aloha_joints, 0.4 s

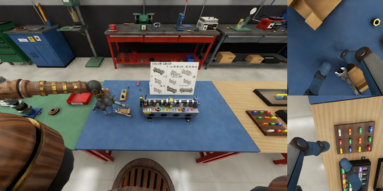R joints 93 106 -95 83 107 -87 30, 500 -795 256, 0 0 -100, 74 -67 0, 39, tips 0 -29 179, 145 0 158, 0 29 178, -140 0 163. L joints 78 94 -111 132 74 -66 -112, 498 359 28, 11 -5 -99, 98 20 10, 24, tips 0 17 179, 140 0 163, 0 -27 179, -146 0 157. Torso joints 273. Base. Head 10 48. Camera 112 12 696, 65 12 -75, 18 -98 0
[1.362, 1.646, -1.944, 2.312, 1.294, -1.143, -1.948, 0.12, 0.000, 0.017, 0.179, 0.140, 0.000, 0.163, 0.000, -0.027, 0.179, -0.146, 0.000, 0.157, 1.620, 1.853, -1.667, 1.442, 1.864, -1.514, 0.532, 0.20, 0.000, -0.029, 0.179, 0.145, 0.000, 0.158, 0.000, 0.029, 0.178, -0.140, 0.000, 0.163, 0.273, 0.000, 0.000, 0.000, 0.176, 0.841]

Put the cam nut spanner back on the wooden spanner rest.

[1.340, 1.690, -1.893, 2.334, 1.372, -1.175, -1.996, 0.14, 0.000, 0.023, 0.179, 0.146, 0.000, 0.158, 0.000, -0.024, 0.179, -0.146, 0.000, 0.157, 1.619, 1.853, -1.667, 1.440, 1.863, -1.513, 0.532, 0.20, 0.000, -0.029, 0.179, 0.145, 0.000, 0.158, 0.000, 0.029, 0.178, -0.146, 0.000, 0.157, 0.274, 0.000, 0.000, 0.000, 0.176, 0.841]
